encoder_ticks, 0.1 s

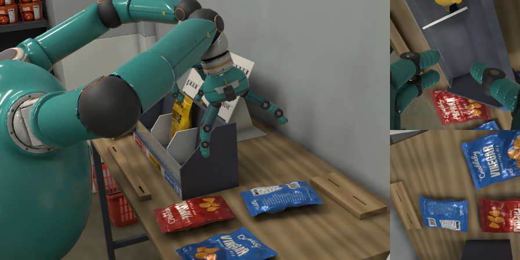R joints 106 109 -73 120 101 -93 -125, 378 -415 258, 24 -14 -96, -91 30 -28, 126, tips 0 -86 139, 12 85 140, -12 86 140. L joints 120 36 -82 81 -68 95 38, 457 8 219, -3 9 -100, 85 -52 -7, 30, tips 0 24 145, 12 -23 147, -12 -23 147. Torso joints 473. Base. Camera -132 -1286 672, 39 85 -36, 89 -44 -7
3254,3283,1220,3416,3196,986,621,126,0,-86,139,12,85,140,-12,86,140,3408,2452,1111,2967,1276,3134,2485,30,0,24,145,12,-23,147,-12,-23,147,473,0,0,2048

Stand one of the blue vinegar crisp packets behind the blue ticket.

3253,3280,1219,3412,3195,986,620,126,0,-86,138,12,85,140,-12,86,140,3408,2451,1111,2964,1276,3134,2483,30,0,24,145,12,-23,146,-12,-24,146,473,-10,14,2003
